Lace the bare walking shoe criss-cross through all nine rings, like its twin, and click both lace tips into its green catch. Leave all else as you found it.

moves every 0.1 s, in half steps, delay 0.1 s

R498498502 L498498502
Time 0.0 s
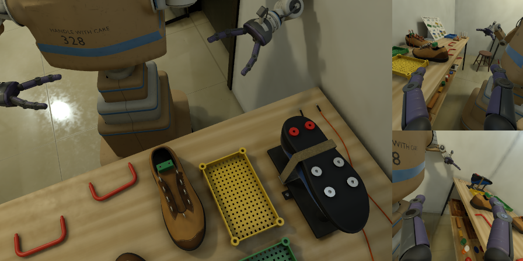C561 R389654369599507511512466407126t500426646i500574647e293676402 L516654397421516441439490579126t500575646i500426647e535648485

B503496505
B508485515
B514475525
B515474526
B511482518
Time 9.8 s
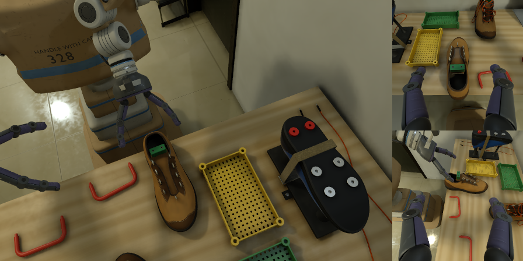C561 R417625307568567531542500409126t500426646i500574647e328581336 L462654335530564430408500461126t500575646i500426647e476574403

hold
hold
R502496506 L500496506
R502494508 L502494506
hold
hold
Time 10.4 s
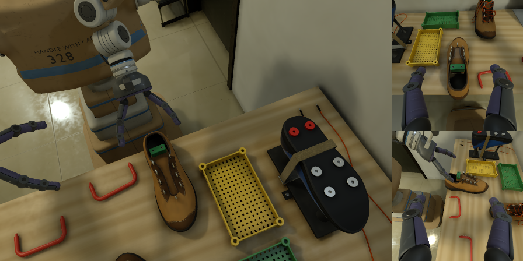C561 R418624308568567531541500409126t500426646i500574647e328581336 L462653335530564430408500461126t500575646i500426647e477573404

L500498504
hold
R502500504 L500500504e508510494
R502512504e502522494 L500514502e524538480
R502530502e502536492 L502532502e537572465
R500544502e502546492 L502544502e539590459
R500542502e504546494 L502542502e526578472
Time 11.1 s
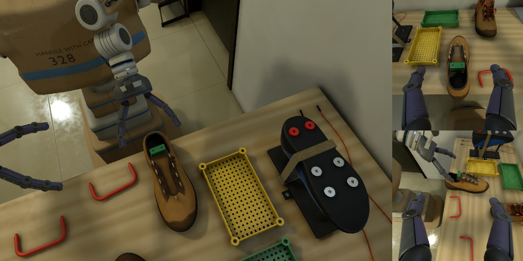C561 R418631308568567531542500409126t500426646i500574647e328586336 L463659335529565430408500461126t500575646i500426647e482585398

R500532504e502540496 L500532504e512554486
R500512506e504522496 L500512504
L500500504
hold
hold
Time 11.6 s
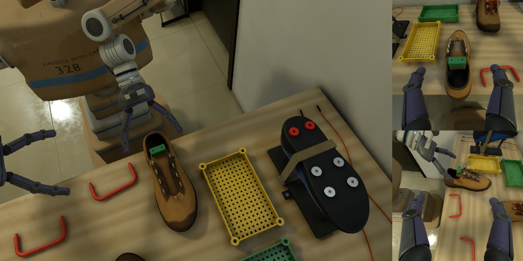C561 R418635308568567531542500409126t500426646i500574647e327591336 L462663335530564430408500461126t500575646i500426647e483591397

hold
L502520500500502500500t500497500i500504500e496506494
L504542498t500488500i500512500e490508488
L504550496498502500500t500488500i500512500e484510486
L506550494t500493500i500504500e484512484
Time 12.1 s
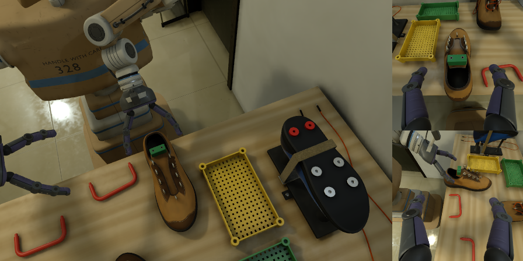C561 R418635308568567531541500409126t500426646i500574647e328591336 L463669334529564429407500462115t500566646i500435647e481592395

L506544490500502500500t500495501i500511502e486512486
L508538486t500501500i500503500e492510488
L510532484t500500499e500516486
L512526480t500499500i500501500e510522484
L510522478t500486501i500520500e516526484
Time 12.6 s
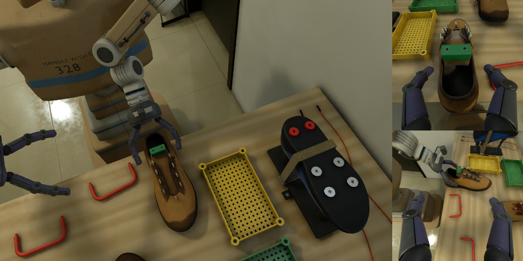C561 R418635308568567531541500409126t500426646i500574647e328591336 L465681330529564429407501463103t500561646i500442647e478596391

L510522478t500499500i500499500e516526486
L506512486i500493499e512518490
Li500488498e508506496
Li500495499
L502498504
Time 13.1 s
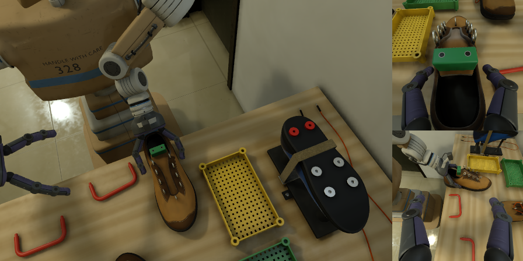C561 R418635308568567531542500409126t500426646i500574647e327591336 L466684326529564429407500463103t500560646i500441647e479599389

Lt500491500i500505500
Lt500493500i500505500
Lt500496500i500505500
Li500505500
Li500505500
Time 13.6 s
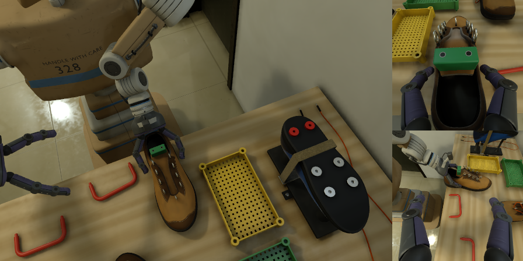C561 R418635308568567531541500409126t500426646i500574647e328591336 L467684326529564429407500463091t500554646i500446647e480599389

Lt500499500i500505500
Lt500497500i500505500
Lt500496500i500505500
Li500505500
Lt500497500i500499500
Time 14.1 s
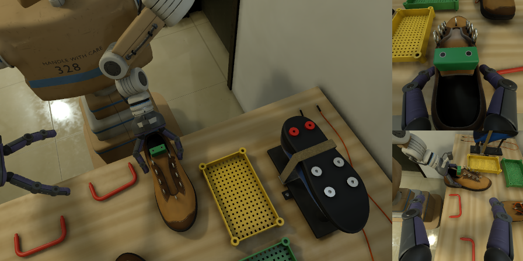C561 R418635308568567531542500409126t500426646i500574647e328591336 L467684326529564429407500463083t500551646i500451647e480599389

Lt500497500i500499500
Lt500497500
Lt500501500i500502500
Lt500494500i500514500
Lt500483498i500530496
Lt500472495i500544490
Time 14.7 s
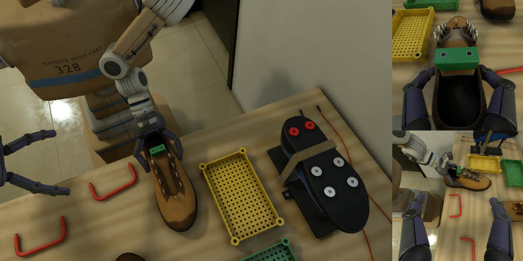C561 R418635308568567531541500409126t500426646i500574647e328591336 L467684326529564429407500463074t500546646i500455646e480599389

Lt500470494i500545488
Lt500467492i500547486
Lt500467493i500545486
Lt500468493
hold
L500492504
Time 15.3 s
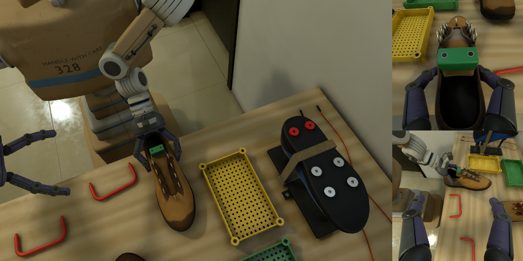C561 R418635308568567531541500409126t500426646i500574647e327591336 L466684326529564429407501463067t500542646i500459646e479599389

L500472504
L500450504
L502436504
L502434504498504500500
L508438504492514498500
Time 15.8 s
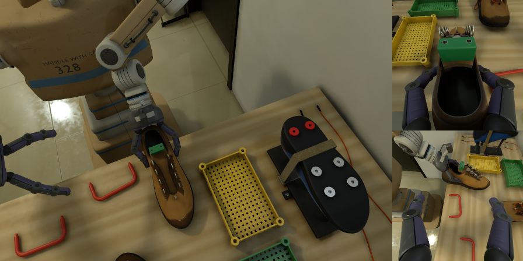C561 R418635308568567531542500409126t500426646i500574647e327591336 L467673326528564429407500464066t500541646i500459646e482593395

L512444506484526496500e559482543
L512452508482532496500e577494547
L508460508484536498500e589512547
L502470506488538498500e599528546
L498480502494538500500e597540546
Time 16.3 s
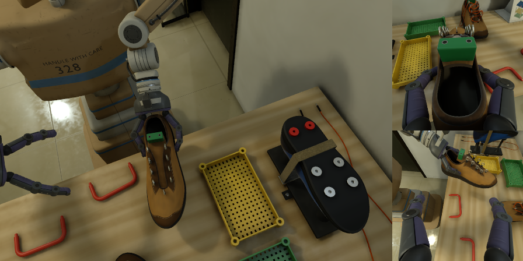C561 R418635308568567531541500409126t500426646i500574647e327591336 L468662327505555417400500494066t500541646i500458646e501592407

L492486502498540500500
L490486500498540500500
L490486500498540502500
L490486500498540502500
L490484500498540502500
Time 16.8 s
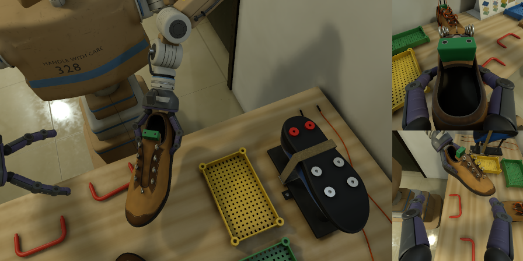C561 R418635308568567531541500409126t500426646i500574647e327591336 L465660327476555420404500528066t500541646i500459646e520604418

L488486500498540500500
L488486498498542500500
L488486498498540502500
L488484498498540502500e508518498
L490486500498540500500e502512492
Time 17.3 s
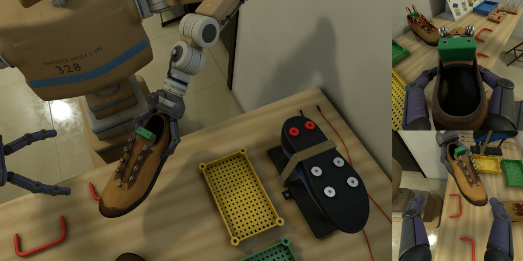C561 R418635308568567531541500409126t500426646i500574647e327591336 L462658326452555432418499557066t500541646i500459646e525610422

L488488500498540500500e498510484
L488488498498540502500e494512476
L488486496498540502500e488506470
L488488496498538502500e475490464
L488486498498538502500e465478461
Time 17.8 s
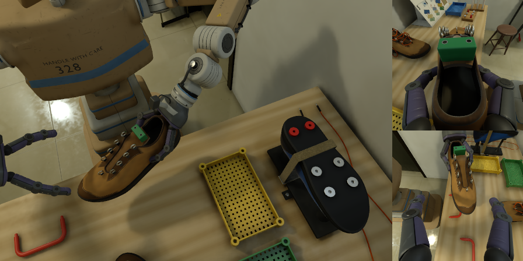C561 R418635308568567531541500409126t500426646i500574647e327591336 L459655325431555453443500582066t500541646i500459646e522610416

L488488498498536500500e463482459
L492490500498524500500e475494468
Le490500484
hold
L500496504
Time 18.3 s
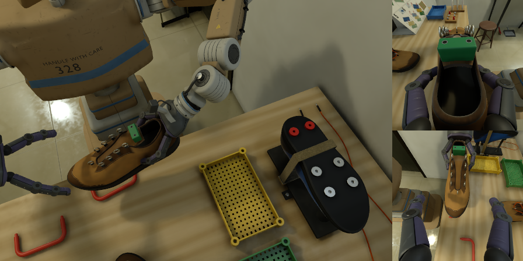C561 R418635308568567531542500409126t500426646i500574647e327591336 L457654325424555465459500591066t500541646i500458646e517607411

hold
hold
hold
L498496502
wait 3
B501504500
B505516500
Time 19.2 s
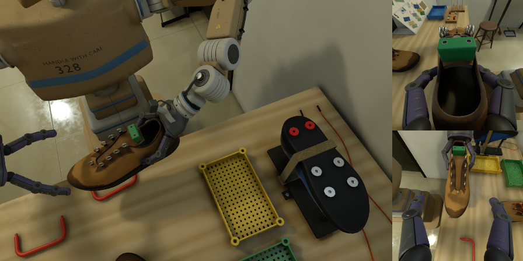C561 R418635308568567531541500409126t500426646i500574647e328591336 L457654325424555465458500591066t500541646i500458646e518607411

L502496504500500504500 B509531500
B512544500
B513547500
B513543499
B509532499
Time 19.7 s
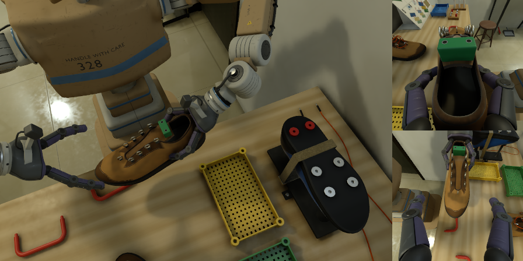C561 R441635311567567531541500409126t500426646i500574647e348591339 L480655329423554465458499591066t500541646i500458646e538607414

L492494500 B504516500
hold
hold
hold
hold
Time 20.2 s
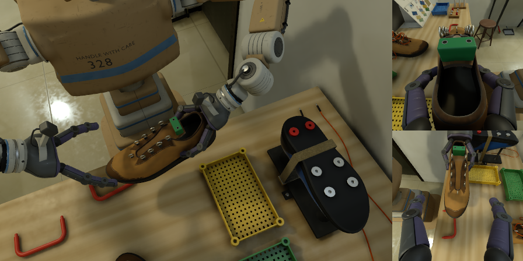C561 R442635312568567531541500409126t500426646i500574647e352591340 L481654329424554465458500591066t500541646i500458646e542607415

hold
hold
hold
hold
hold
R524524514t500505500i500494500
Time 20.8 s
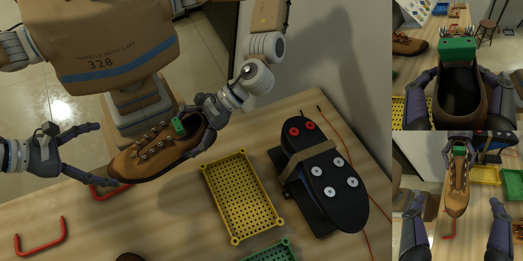C561 R443635312568567531541500409126t500426646i500574647e352591340 L481654329423554465458499591066t500541646i500458646e542607415

R546548523t500512500i500488500
R560562529t500511500i500489500
R560562529t500506501i500498501
R556558529500498500500t500510502i500483502
R550550527t500499499i500497499
